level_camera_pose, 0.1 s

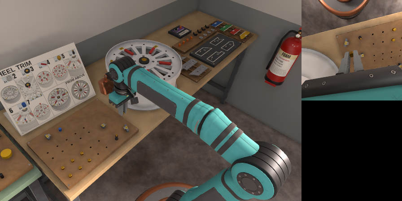R -60 767 709, -1 100 -1, -65 -1 -76, 11. Base. Camera 919, 6 70 71, 100 -8 0
R485692427499600499435499424011 B500500500

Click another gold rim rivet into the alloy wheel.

R496684442500600500435500424000
